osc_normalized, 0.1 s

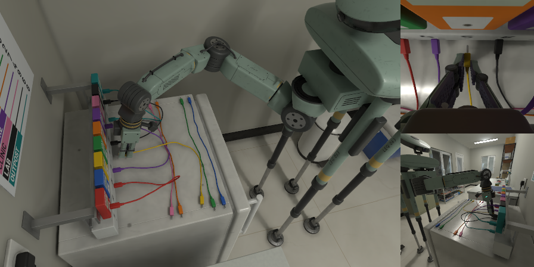R 831 -40 48, 26 0 -97, 0 -100 0, 11. Base. Camera 761 526 821, -20 -59 -78, -96 26 5

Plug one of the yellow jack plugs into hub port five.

[0.029, 0.001, 0.001, 0.000, 0.000, 0.000, 1.00, 0.000, 0.000, 0.000]
